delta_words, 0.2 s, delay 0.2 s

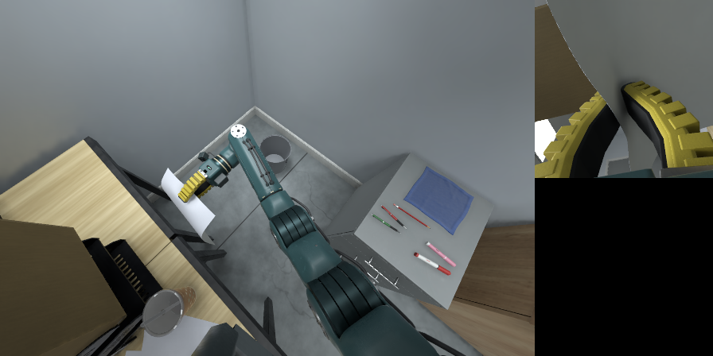R -239 499 128, -67 0 -74, 0 100 0, 0. Base. Camera 660, 0 93 36, 100 0 0

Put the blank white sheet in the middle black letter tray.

R left 12 near 14 open 1 B500500500
